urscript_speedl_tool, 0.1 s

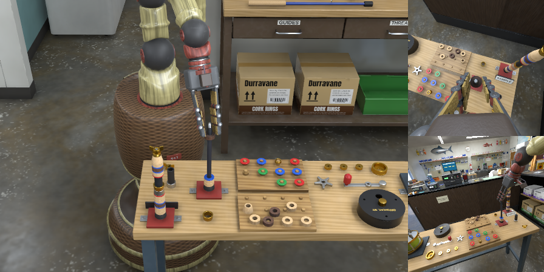R 17 910 1285, 15 90 -42, -94 0 -34, 30. Base. Camera 1153, 0 59 81, 100 0 0

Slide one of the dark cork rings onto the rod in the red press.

speedl(in_tool([-0.063, 0.000, 0.128, 0.00, 0.00, 0.00]), a=5)
rq_move(214)
set_base([0.000, 0.000, 0.00])
